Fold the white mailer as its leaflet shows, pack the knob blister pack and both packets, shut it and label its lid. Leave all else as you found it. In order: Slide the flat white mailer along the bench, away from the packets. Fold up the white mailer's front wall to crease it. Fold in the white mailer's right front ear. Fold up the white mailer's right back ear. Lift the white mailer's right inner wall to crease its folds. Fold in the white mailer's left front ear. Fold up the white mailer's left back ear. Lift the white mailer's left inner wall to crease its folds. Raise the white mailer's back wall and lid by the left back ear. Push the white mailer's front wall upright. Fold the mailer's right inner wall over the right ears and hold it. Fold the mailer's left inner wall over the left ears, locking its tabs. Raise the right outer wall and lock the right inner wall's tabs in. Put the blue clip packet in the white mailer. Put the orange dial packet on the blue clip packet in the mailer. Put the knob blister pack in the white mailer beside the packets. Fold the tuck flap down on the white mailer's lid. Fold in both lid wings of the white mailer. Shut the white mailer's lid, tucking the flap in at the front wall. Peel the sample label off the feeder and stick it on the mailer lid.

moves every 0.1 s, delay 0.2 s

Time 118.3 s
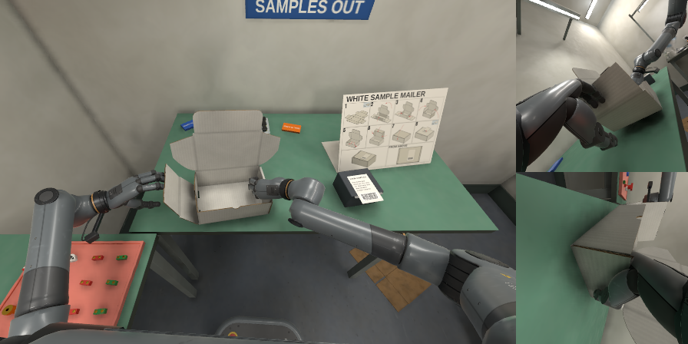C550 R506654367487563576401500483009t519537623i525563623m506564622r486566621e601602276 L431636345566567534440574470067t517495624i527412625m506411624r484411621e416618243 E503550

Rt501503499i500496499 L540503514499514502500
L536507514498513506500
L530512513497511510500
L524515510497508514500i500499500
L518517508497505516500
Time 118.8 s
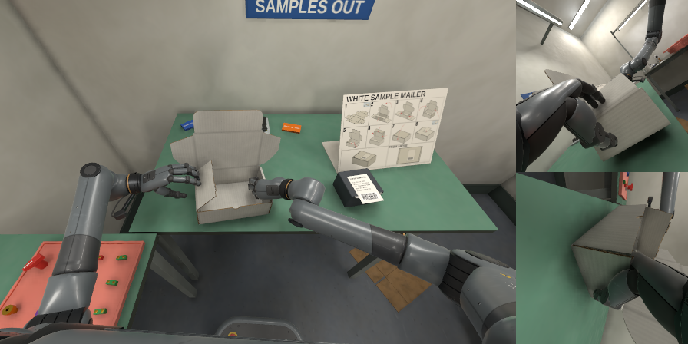C550 R506654367487563576401500483010t519537623i525562623m506564622r486566621e601602276 L449638352567573516429569484067t517495624i527412625m506412624r484411621e417617258 E503550

L514514507499502518500
L511510506502500518500m500500501
L508509504505499517500
Rt501503500 L507509503506499517500i500501500
L506507503505499512500
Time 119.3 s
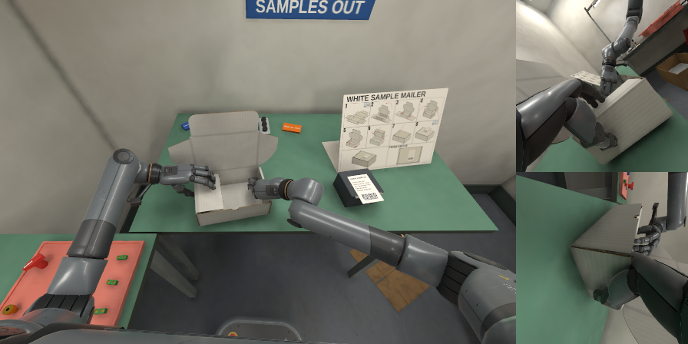C550 R506654367488563576401500484010t519536623i525562623m506564622r486566621e600603276 L455644355543589514411544487069t517496624i527410625m506411625r484411621e416615261 E503550

L504504502503500506500
Li500502501
Ri500498499
hold
L501502501i500501500m500500499r500501500
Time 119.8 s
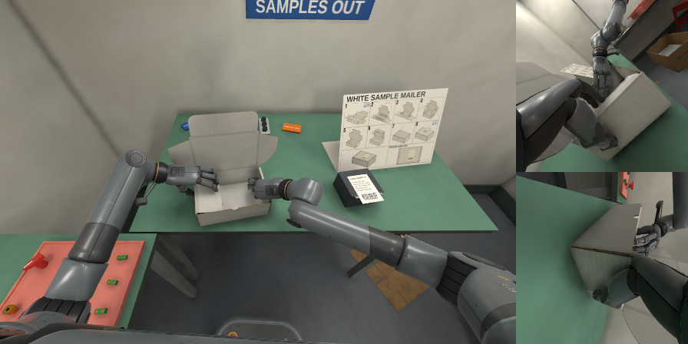C550 R506654367488563576401501485010t519536624i525562623m506564622r486566621e600603276 L456646355532593519407535489069t517496624i527411625m506411625r484411621e415615260 E503550

Lt500494500i500502500m500501499r500505500
Lt500493500i500503500m500502500
Rt500503499 Lm500502500
L502503501t500494500i500504500m500502500r500502500
Ri500498500 Li500505500m500502500r500502500
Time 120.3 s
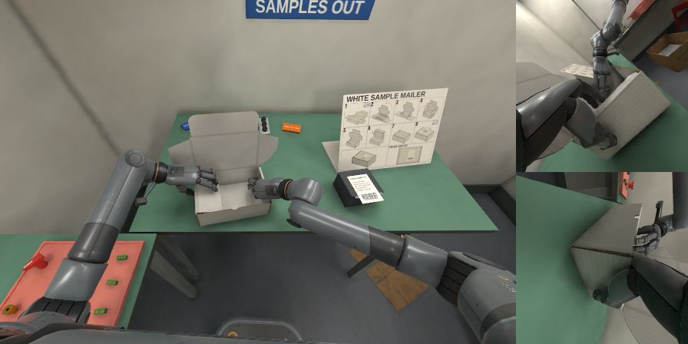C550 R506654367488563576401501485010t519536624i525562623m506564622r486566621e600603276 L455645355532593519407535489066t517494624i527411625m506412625r484415621e415615260 E503550

hold
Rt500502499 Lt500497500i500503500
Lt500498500m500499500
Li500502500
Lt501499500
hold
Ri500498499 Li500501500
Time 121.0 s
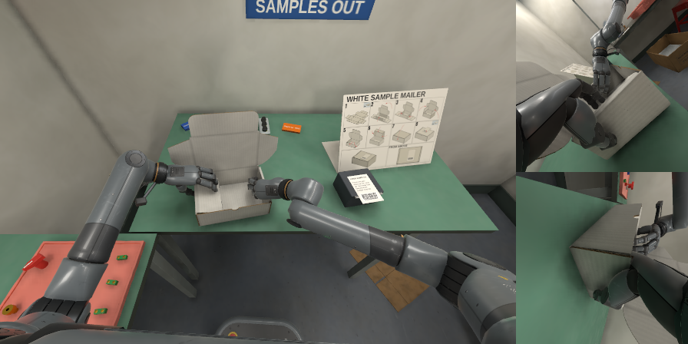C550 R506654367488564576401501484010t519536623i525562623m506564622r486566621e600603276 L455646355532593519407535489065t517494623i527411625m506414625r484417621e415615260 E503550

hold
Lt500499500
Rt501503499
L502503500500499502500t500494500i500504500m500501500
L503505498500497507500t500493500i500505500
L504507495500495513500t500492500i499506500m500502500r500502500
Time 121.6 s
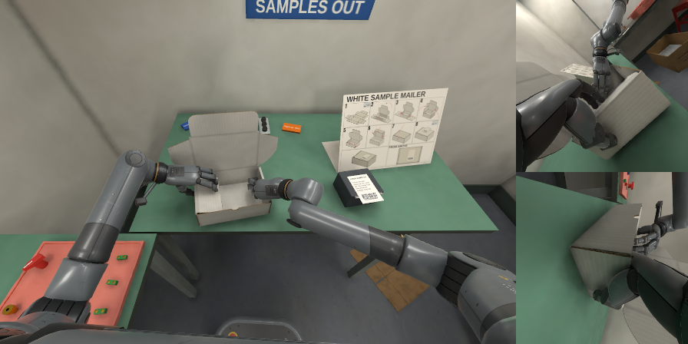C550 R506654367488564576401501484010t519536623i525562623m506564622r486566621e600603276 L455646355532593519407535489066t517495623i527411625m506413625r484417621e415615259 E503550

L504508494501494516500t501493500i499506500m500503500r500503500
Rt500503500 L504508494501494516500t501494500i500506500m500503500
L504508496501495515500t501494500i500505500m500503500r500503499
L503508498501496515500t501494500i500505500m500503500r500503499
L502508500501497514500i500504500m500503500r500503500
